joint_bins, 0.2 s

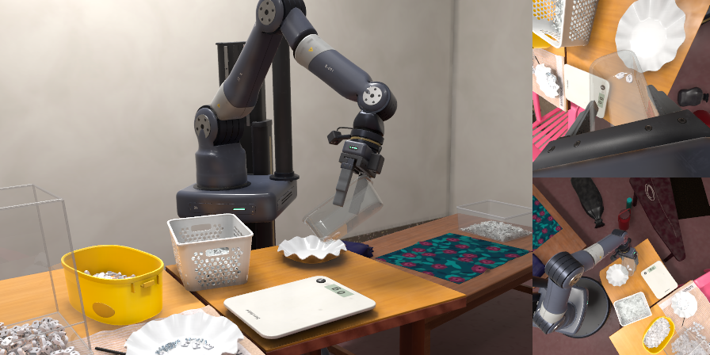R joints -61 47 76 -27 63 -1, 382 394 140, 33 -25 -91, -90 20 -38, 90. Torso joints 426. Camera 1438 523 389, -95 -27 -18, -27 96 -4

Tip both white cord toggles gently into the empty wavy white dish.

126 116 150 117 109 169 202 128
